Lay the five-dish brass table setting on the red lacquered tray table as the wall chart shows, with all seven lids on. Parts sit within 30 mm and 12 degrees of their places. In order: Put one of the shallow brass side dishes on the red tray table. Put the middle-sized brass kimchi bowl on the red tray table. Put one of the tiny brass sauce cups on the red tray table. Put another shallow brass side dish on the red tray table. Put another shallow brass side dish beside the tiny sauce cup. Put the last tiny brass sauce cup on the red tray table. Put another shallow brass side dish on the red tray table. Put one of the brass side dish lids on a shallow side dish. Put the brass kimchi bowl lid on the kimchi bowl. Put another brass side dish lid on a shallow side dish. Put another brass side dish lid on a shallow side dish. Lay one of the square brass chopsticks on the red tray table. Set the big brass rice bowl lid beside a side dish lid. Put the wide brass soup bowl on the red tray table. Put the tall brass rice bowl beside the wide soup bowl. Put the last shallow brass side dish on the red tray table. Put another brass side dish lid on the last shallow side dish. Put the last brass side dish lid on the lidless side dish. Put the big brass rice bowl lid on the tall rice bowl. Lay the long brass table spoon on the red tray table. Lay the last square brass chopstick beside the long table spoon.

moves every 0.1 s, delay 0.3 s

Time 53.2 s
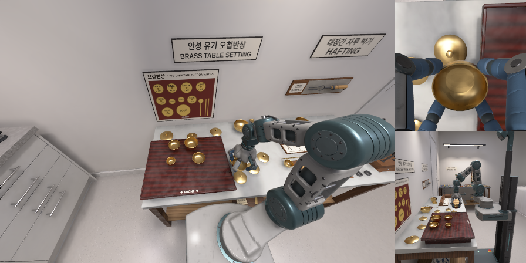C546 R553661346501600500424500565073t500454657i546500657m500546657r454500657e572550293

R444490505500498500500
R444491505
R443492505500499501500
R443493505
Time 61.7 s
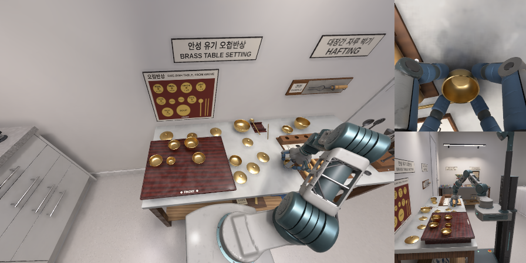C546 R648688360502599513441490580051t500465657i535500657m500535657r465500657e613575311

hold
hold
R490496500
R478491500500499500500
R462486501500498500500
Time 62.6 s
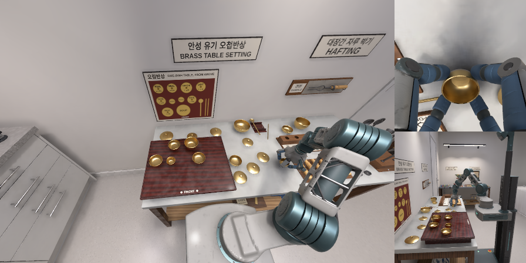C546 R634683361502599514440490579048t500467656i534500656m500534656r467500656e605568309

R445485499500497501500
R445486500500497501500
R445487500499498500500
R445486500499498500500
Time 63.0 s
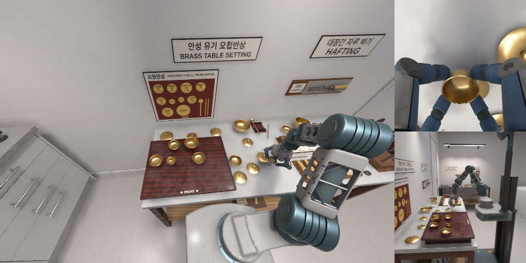C546 R611677360502599515437490577048t500467656i534500656m500534656r467500656e592560305

R445486500500497501500
R445487500500497501500
R446488500499497500500
R445488500499497500500
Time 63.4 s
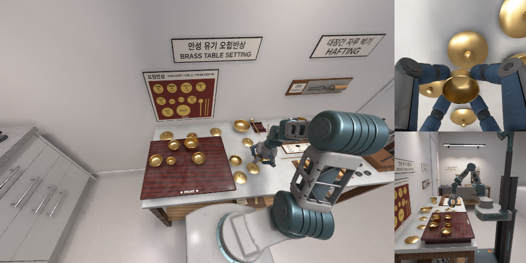C546 R588671360501599514434490574048t500467656i534500656m500534656r467500656e581555302

R444489500500497501500
R445489500500498501500
R445489500499497500500
R444489501500497500500
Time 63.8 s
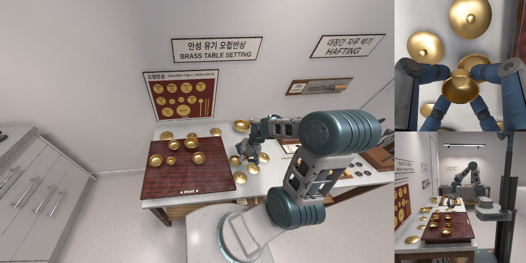C546 R565666360501599514431490572048t500467656i534500656m500534656r467500656e573552300

R444490500500497500500
R445491500
R445491500500498501500
R444492500500497501500e480504511
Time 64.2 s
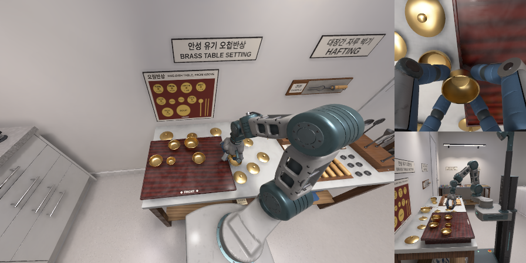C546 R542662360501599514429490569048t500467656i534500656m500534656r467500656e565551301

R444493500500497500500
R444495500500497500500
R443496500500497501500
R444498500500497501500
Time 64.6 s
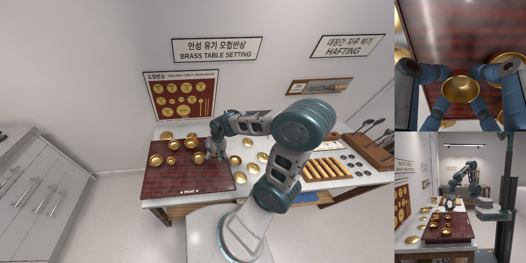C546 R518658360500599514426490567048t500467656i534500656m500534656r467500656e556551306

R444501500500497500500
R446508500500497500500
R451516500
R469525500
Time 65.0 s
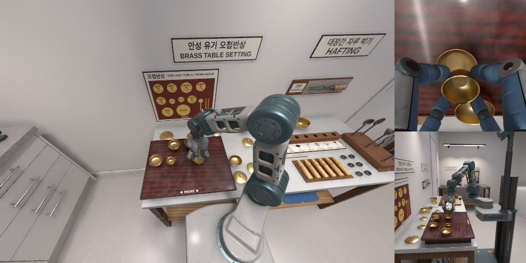C546 R495657360499599514424491564048t500467656i534500656m500534656r467500656e542553313

R486530500
R497526500500499501500e490510507
R500517500t500506498i490500496m500489496r511500496e496508504
R501508499t500502500i496500499m500496499r504500499
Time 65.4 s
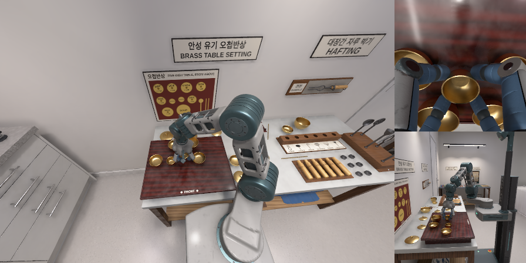C546 R481667360499599514423491563048t500467656i534500656m500534656r467500656e528558319

Rt500499500i501500500m500501500r499500500
Rt500497500i503500500m500503500r497500500
Rt500496500i504500500m500504500r496500500
hold
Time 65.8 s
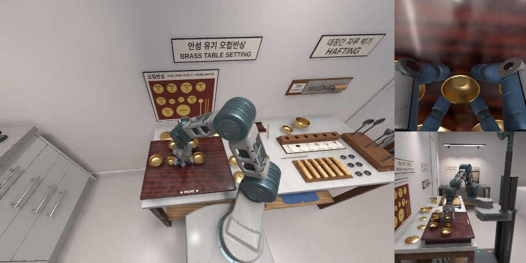C546 R480672360499599514422490562050t500466657i534500657m500535656r466500657e527560320

Rt500497500i503500500r497500500
Rt500497501i503500501m500502501r497500501
R500494501m500503501r497500501
R500484500t500498501i502500501
R506473500r498500500
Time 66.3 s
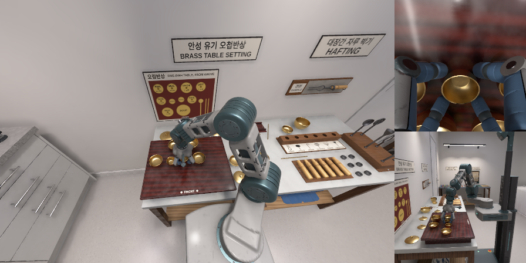C546 R480672360498599514422490562058t500462657i539500657m500538656r462500657e527560320

R516465501t500499500i501500500
R530468503498500501500t500488500i512500500m500511500r488500500
R544478504497500502500m500512500r488500500
R553489505497500503500
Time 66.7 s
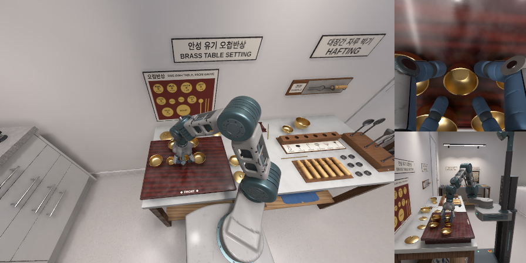C546 R482664360498599514422490562063t500459658i541500658m500541657r459500657e533557317

R556495505497500503500i505500500
R556500505497500502500
R556504505496500502500t500499500
R556506504496500502500
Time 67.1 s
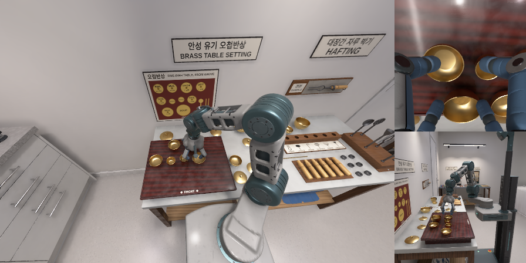C546 R500656361495599511422489562084t500448658i551500658m500551657r448500657e550553311

R556508505497500503500
R555510504497500503500
R555512504497500502500
R554514505497500502500
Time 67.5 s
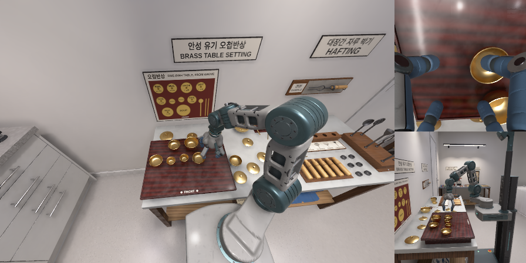C546 R524657363491599506423490562086t500447658i553500658m500552657r447500657e561552308

R553517505497500502500e522509508
R550521505498500502500
R546527503498500502500
R533530503
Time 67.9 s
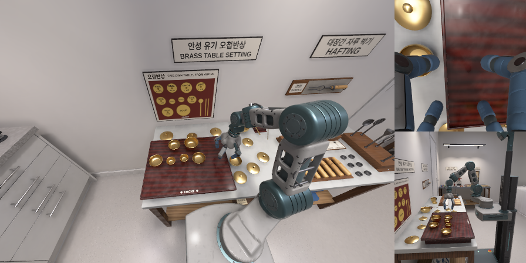C546 R547663365487599501423489563086t500447658i553500658m500552657r447500657e570554310

R517530501499501500500
R504522500
R500511500
hold
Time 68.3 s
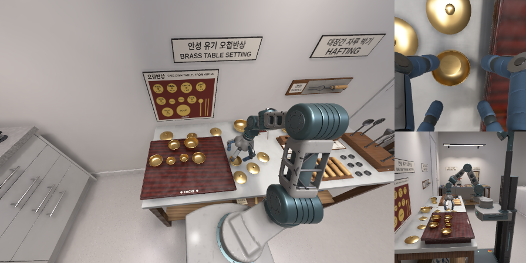C546 R563674366485599498423489563087t500447658i553500658m500552657r447500657e576560317

hold
hold
R499507500
R499515501
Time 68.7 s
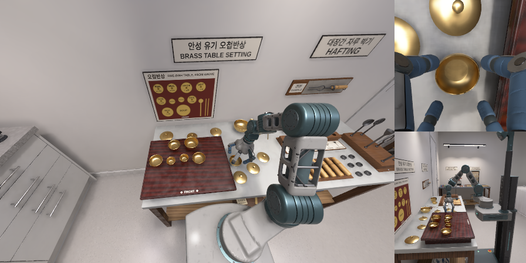C546 R564679366485599498423489563087t500447658i553500658m500552657r447500657e576561319

R500519501
R500519500t500505500i495500500m500495500r505500500
R500515499
R500510500t500505500i495500500m500495500r505500500
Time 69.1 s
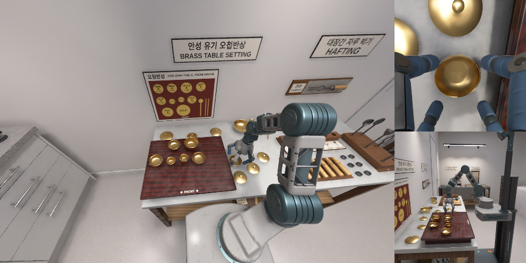C546 R564683367485599498423490563087t500447658i553500658m500552657r447500657e576563323

R500505500t500502500m500498500r502500500
Rt500506499i491500499m500492499r508500499
Rt500510498i485500497m500486497r514500497
Rt500511497i482500496m500483496r517500496
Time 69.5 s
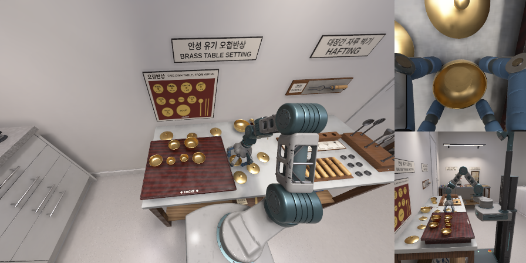C546 R564688367485599498423490563078t500452658i549500658m500548657r452500657e576565326

R500500500t500509498i485500496m500486497r514500497
Rt500506498i489500497m500489497r510500497
Rt500504499i491500498m500491498r508500498
Ri493500498m500493498r507500498
